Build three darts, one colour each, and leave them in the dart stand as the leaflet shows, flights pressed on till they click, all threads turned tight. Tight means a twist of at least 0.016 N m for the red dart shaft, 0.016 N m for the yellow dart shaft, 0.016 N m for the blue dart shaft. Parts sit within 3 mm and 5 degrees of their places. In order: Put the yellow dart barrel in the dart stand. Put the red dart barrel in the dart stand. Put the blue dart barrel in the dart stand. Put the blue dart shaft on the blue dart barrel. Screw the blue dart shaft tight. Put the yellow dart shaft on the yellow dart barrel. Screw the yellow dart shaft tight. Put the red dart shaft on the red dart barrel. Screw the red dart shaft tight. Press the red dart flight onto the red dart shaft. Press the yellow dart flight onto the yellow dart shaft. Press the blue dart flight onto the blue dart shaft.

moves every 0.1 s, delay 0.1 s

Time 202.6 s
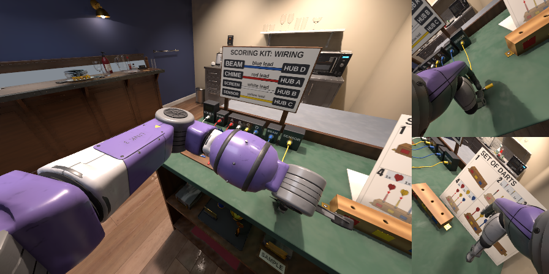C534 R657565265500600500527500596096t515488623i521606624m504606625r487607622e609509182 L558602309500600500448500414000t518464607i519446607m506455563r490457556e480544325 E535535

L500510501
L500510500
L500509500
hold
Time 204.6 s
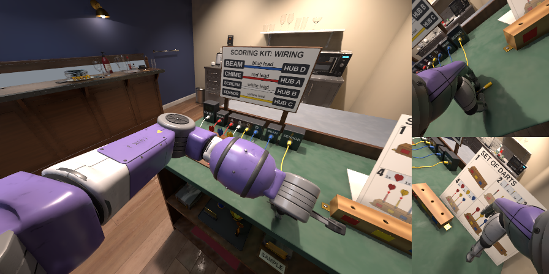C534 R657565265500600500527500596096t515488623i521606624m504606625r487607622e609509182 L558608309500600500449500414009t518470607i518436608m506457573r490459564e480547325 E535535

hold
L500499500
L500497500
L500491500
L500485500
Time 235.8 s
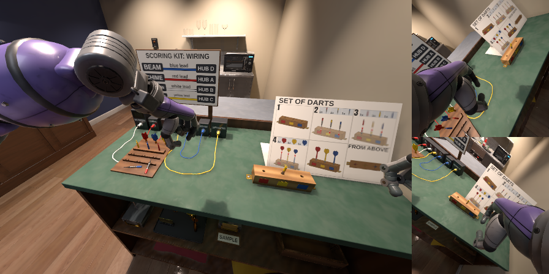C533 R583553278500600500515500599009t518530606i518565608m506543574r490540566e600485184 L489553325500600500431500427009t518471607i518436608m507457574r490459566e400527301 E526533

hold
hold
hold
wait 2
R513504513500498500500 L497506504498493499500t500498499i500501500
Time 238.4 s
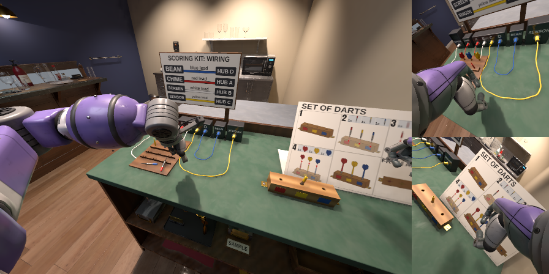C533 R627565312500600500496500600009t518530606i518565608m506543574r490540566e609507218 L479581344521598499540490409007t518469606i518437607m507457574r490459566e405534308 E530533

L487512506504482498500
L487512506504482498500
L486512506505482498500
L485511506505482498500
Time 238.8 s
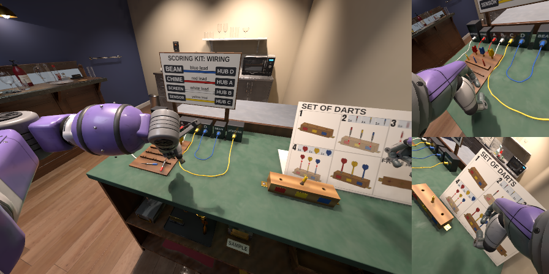C533 R627565312500600500496500600009t518530606i518565608m506543574r490540566e609507218 L474586347523597510563493423007t518469606i518437607m507457574r490459566e405536308 E530533

L485511505506483499500
L484510504506483499500
L484509504507483498500
L484509503507483498500
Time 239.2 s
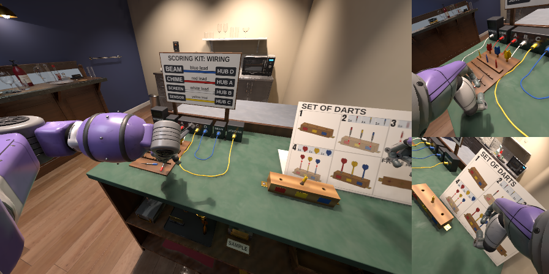C533 R627565312500600500496500600009t518530606i518565608m506543574r490540566e609507218 L467591350522595524581496441007t518469606i518437607m507457574r490459566e405538308 E530533

L484509503508484498500e501501500
L484509503508483499500
L483508503509483498500
L483509502508484498500
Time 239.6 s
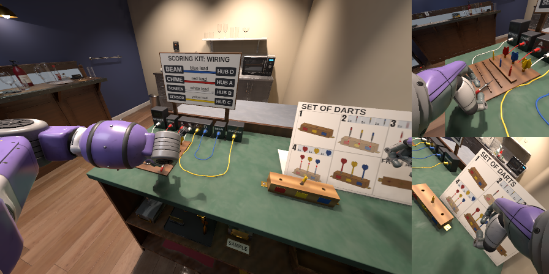C532 R627565312500600500496500600009t518530606i518565608m506543574r490540566e609507218 L460594352517590540593499463007t518469606i518437607m507457574r490459566e405540308 E530533

L484508502508485499500
L490505501505490500500
hold
L500500500500499500500
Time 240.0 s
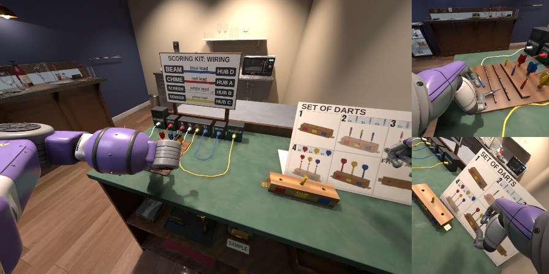C533 R627565312500600500496500600009t518530606i518565608m506543574r490540566e609507218 L454597353509585551598500482007t518469606i518437607m507457574r490459566e405542307 E530533

L500500500
L500502500
L500509501499500500500e500507499
L500517501498500500500e502513499
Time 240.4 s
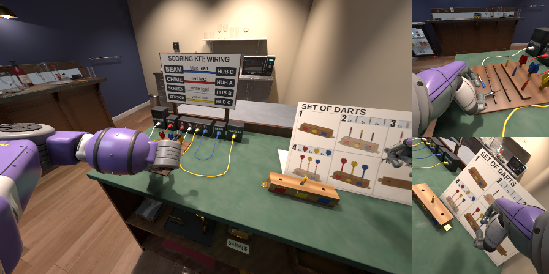C533 R627565312500600500496500600009t518530606i518565608m506543574r490540566e609507218 L454598354509585551599500483007t518469606i518437607m507457574r490459566e405542308 E530533

L500518501
L500513501499500500500
L500510500
L500509499e501507499
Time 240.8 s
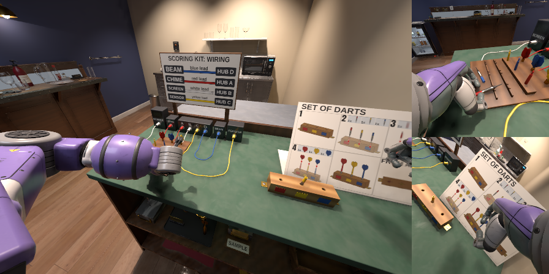C533 R627566312500600500496500600009t518530606i518565608m506543574r490540566e609507218 L454605354509586550599500483007t518469606i518437607m507457574r490459566e406546307 E530533

L500505500e501506499
L500502500e500503499
hold
Lt500499501i500500501
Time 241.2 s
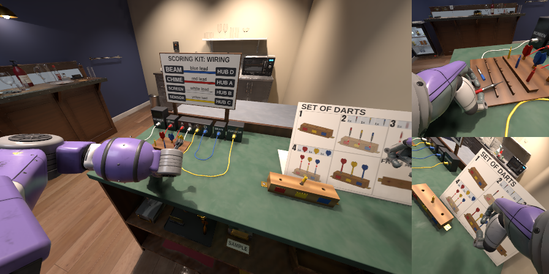C532 R627566312500600500496500600009t518530606i518565608m506543574r490540566e609507218 L454607354509586550599500483007t518469606i518437607m507457574r490459566e406548307 E530533

Lt499497501i500502501
Lt499495500i500504500
Li500505500
L500501500t500497500i501505500
Li501505500
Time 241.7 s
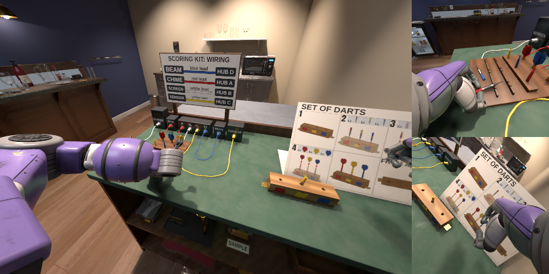C532 R627566312500600500496500600009t518530606i518565608m506543574r490540566e609507218 L454607354509586550599500483001t518465606i518441608m507457574r490459566e406548307 E530533

L500500500t500498500i501505500
Lt500502500i500501500
Lt500500498i500502498m500500499r500500499
Lt500498498i500502498m500500497r500500497
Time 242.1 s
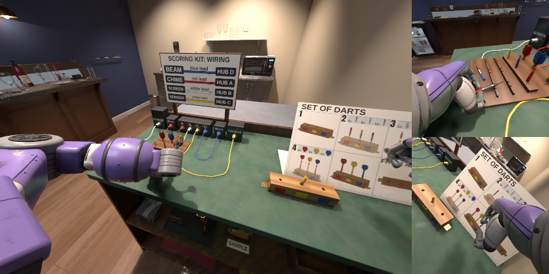C533 R627566312500600500496500600009t518530606i518565608m506543574r490540566e609507218 L454606354509586549599500483000t518465607i519444608m507457574r490459566e406548307 E530533

L500501500t500499499i500501499
Lt500498500i500502500m500500497r500500497
Lm500500497r500500497
hold
Lt500497499m500499498r500499498
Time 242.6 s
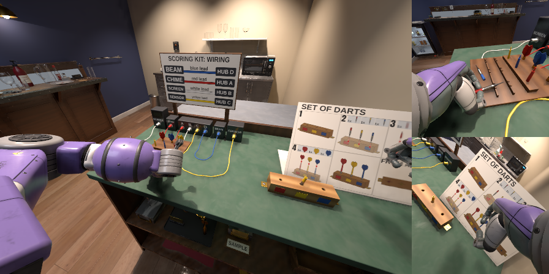C532 R627566312500600500496500600009t518530606i518565608m506543574r490540566e609507218 L454607354509586550599500483000t518465606i519445608m507457570r490459562e406548307 E530533

Li500503499m500499498
Lt500496499m500500498r500499498
Li501504498m500500497r500499498
Lt500496498m500500497r500499497
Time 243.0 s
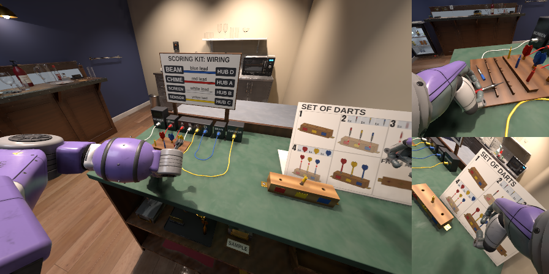C532 R627566312500600500496500600009t518530606i518565608m506543574r490540566e609507218 L454607354509586550599500483000t518464606i519445608m507456567r490458559e406548307 E530533

Lt500495498i501505498
L500500500t500498499i500502499m500499498
L500497500m500500501r500500501
L500493500r500501502
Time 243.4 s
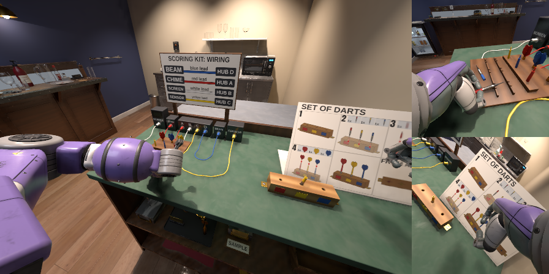C532 R627566312500600500496500600009t518530606i518565608m506543574r490540566e609507218 L454606354509587549599500483000t518464606i519445608m507455564r490457557e406548307 E530533

L500486501m500501503
L500482501r500501502
L500487500
hold
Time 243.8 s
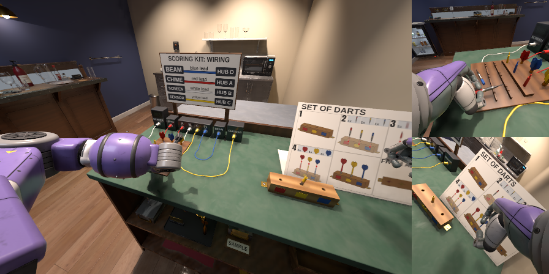C533 R627566312500600500496500600009t518530606i518565608m506543574r490540566e609507218 L454601354509586550599500483000t518464606i519445608m507456567r490459559e406546307 E530533

hold
hold
L504484500501502502500
L509468499501505503500
L513466498500507504500e507483508
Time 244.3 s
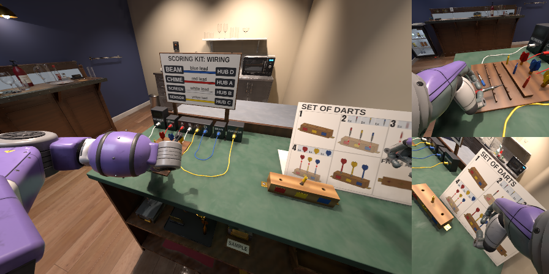C533 R627566312500600500496500600009t518530606i518565608m506543574r490540566e609507218 L454598354508586550598501482000t518464606i519445608m507456567r490459560e406546307 E530533

L514472498500507505500e509475511
L513475498501507506500e512468512
L514478497501509507500e511470510
L518479497501512508500e515472510
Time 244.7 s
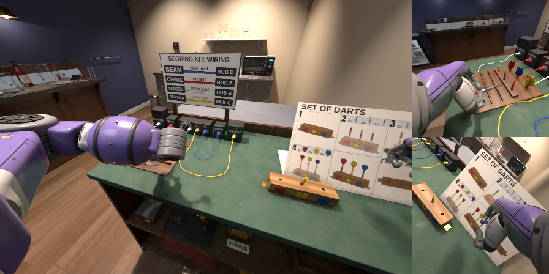C532 R627566312500600500496500600009t518530606i518565608m506543574r490540566e609507218 L460585353507587550596508472000t518464606i519445608m507456567r490459560e409536311 E530533

L521483497501514510500e518475511
L522489497501515511500e518481511
L522493497501516511500m500500501e518487509
L521495496501516511500e517491508
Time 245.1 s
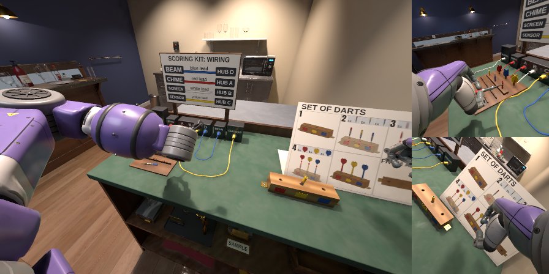C532 R627566312500600500496500600009t518530606i518565608m506543574r490540566e609507218 L468578351505586550586522454000t518464606i519445608m507456567r490459560e416526315 E530533

L520496496501515510500
L521497497501515510500
L522497497501516511500
L521498496502516511500
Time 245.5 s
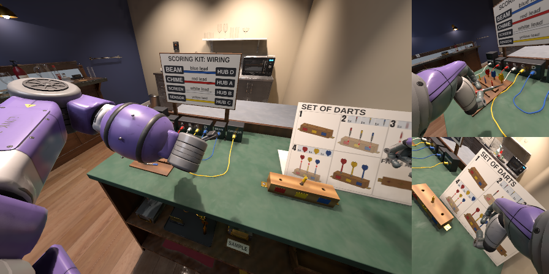C533 R627566312500600500496500600009t518530606i518565608m506543574r490540566e609507218 L477576350503586550569535437000t518464606i519445608m507456568r490459560e423523318 E530533

L521498496502516510500
L521497496501516510500e516490503
L521497496501516511500
L521497497501515511500
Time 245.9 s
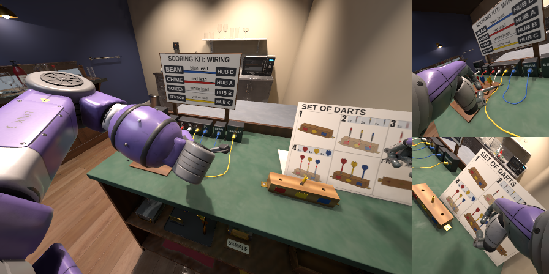C532 R627565312500600500496500600009t518530606i518565608m506543574r490540566e609507218 L486575348501585552546546424000t518464606i519445608m507456568r490459560e429520320 E530533

L521496497501515510500
L520498496501516510500
L520497496501516511500
L521497496501516511500e513489500
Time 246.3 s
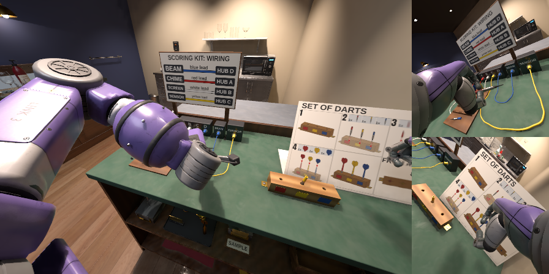C533 R627565312500600500496500600009t518530606i518565608m506543574r490540566e609506218 L494573347499585553520552417000t518464606i519445608m507456568r490459560e434516321 E530533

L521497497501516510500e512487499
L521497497502516510500
L520498496502516511500i501503499
L520498496502515510500t501498500e504500501
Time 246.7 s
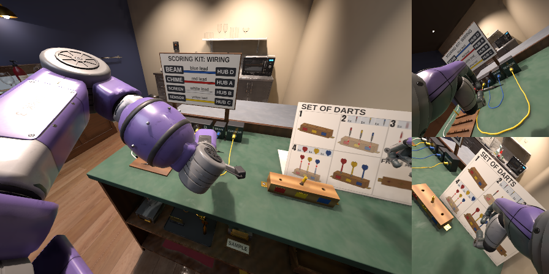C532 R627566312500600500496500600009t518530606i518565608m506543574r490540566e609507218 L503573345499583556492555417000t518464606i519445608m507456568r490459560e439512322 E530533

L521498496502515510500e502505502
L520498496502515510500e500507502
L521498496503515510500e502506502
L521498496504515509500e502507502
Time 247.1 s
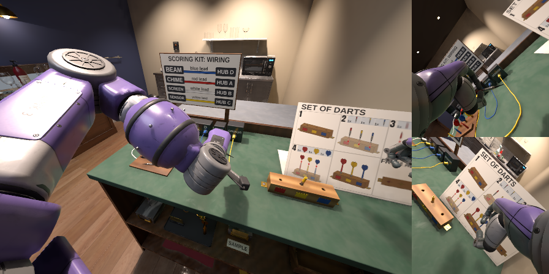C533 R627566312500600500496500600009t518530606i518565608m506543574r490540566e609507218 L512572344498581559465554424000t518464607i519446608m507456568r490459560e441513322 E530533

L520499496504515509500e503503501
L520498496504515509500e502501501
L520499496505515509500e501504502
L520499496505516509500e501505501
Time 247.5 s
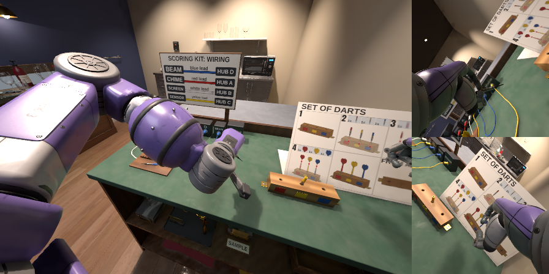C533 R627566312500600500496500600009t518530606i518565608m506543574r490540566e609507218 L521571342500577563442552437000t518464607i519446608m507456568r490459560e443514323 E530533

L520500496506515509500e504500501
L520500496506515508500t500497498i500503498e506496500
L520500496507515508500t500498499i500502499m500500499e506495500
L520499496508515507500i500502498e504501501
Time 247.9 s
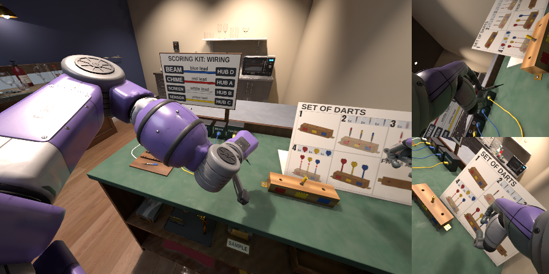C533 R627566312500600500496500600009t518530606i518565608m506543574r490540566e609507218 L530571341505572569424547456000t518464607i519446608m507456568r490459560e445515323 E530533

L520500496508515507500e502507502
L520500496508515507500t500497499e504502501
L519501496508515506500i500503498e506501500
L520502496509515506500i500502499r500500499e503507502
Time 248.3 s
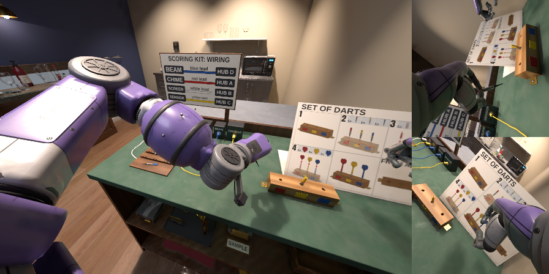C533 R627566312500600500496500600009t518530606i518565608m506543574r490540566e609507218 L539570339513564576411542480000t518464606i519446608m507456567r490459560e448515324 E530533

L520502496510515505500i500503498e501509503
L519502496510515505500t501496498i501504498m500499499
L519502496510515505500m500499498r500499499
L520502496510515505500
